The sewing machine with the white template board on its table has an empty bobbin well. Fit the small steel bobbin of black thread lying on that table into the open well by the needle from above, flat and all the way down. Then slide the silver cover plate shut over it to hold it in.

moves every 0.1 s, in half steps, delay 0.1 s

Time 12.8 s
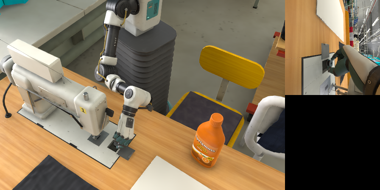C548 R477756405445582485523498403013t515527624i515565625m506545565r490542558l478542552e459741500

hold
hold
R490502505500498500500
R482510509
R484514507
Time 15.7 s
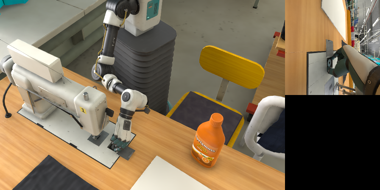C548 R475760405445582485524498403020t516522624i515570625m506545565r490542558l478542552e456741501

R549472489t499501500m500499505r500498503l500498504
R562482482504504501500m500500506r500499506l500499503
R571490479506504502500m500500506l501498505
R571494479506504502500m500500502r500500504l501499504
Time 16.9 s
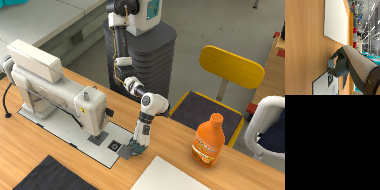C548 R493759401443582492519504402020t515523624i515572625m506544574r490540566l478539560e480740497

R473500519503502500500i500498500
R472498518i500497500
R472500518
R472500518502502501500i500496500
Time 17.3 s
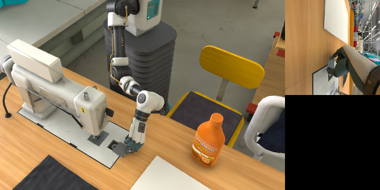C548 R488759404443582493519505402020t515523624i515572625m506544574r490540566l478539560e474741498

R473500519
R473500519
R473500519
R476502516i500496500
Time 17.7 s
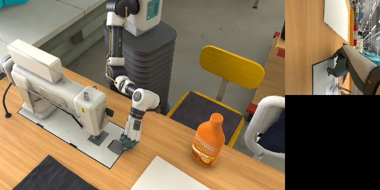C548 R483759407443582493519505402020t515523624i515571626m506544574r490540566l478539560e468742500

R481504513
R487504510
hold
R492506506504502501500i500495499
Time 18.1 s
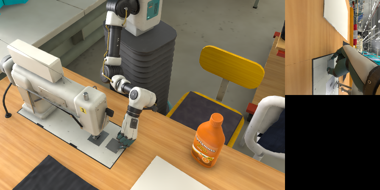C548 R481759409443582493519504402020t515523624i515572626m506544574r490540566l478539560e465742500

hold
Ri501495499
Ri501494499
hold
R500498503t500488500i500507499
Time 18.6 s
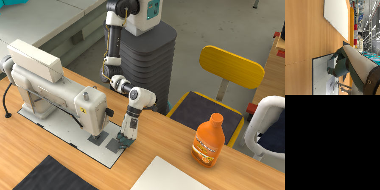C548 R481759408443582493519505402020t515523624i515572626m506544574r490540566l478539560e465742500

R514486502i500509499
R536464504502502501500i500511499
R559438514i500507500
R572424527t500498500
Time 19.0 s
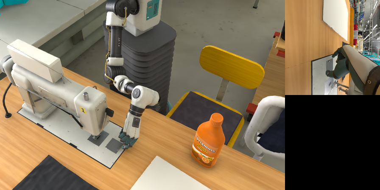C548 R486753409443582495518506402037t515512624i515583625m506544574r490540566l478539560e473742499

R574422534
R562430532
R548442527
R531462519
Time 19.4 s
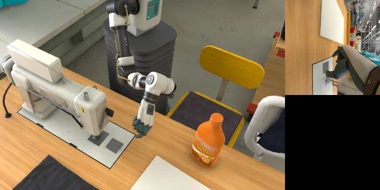C548 R500740415443582494518506402038t515510624i515584625m506544574r490540566l478539560e489740498

R515480510
hold
hold
hold
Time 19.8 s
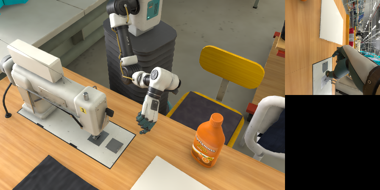C548 R502737416443582495518506402038t515510624i515584625m506544574r490540566l478539560e491739498

hold
hold
hold
hold
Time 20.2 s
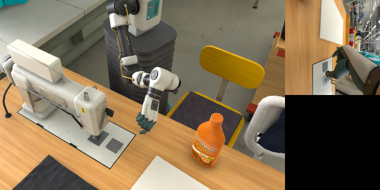C548 R502737416443582495518506402038t515510624i515584625m506544574r490540566l478539560e491739498

hold
hold
hold
hold
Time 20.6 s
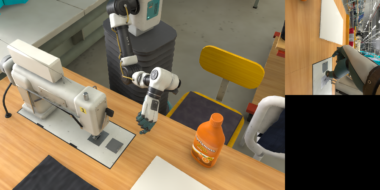C548 R502737416443582495518506402038t515510624i515584625m506544574r490540566l478539560e491739498

done
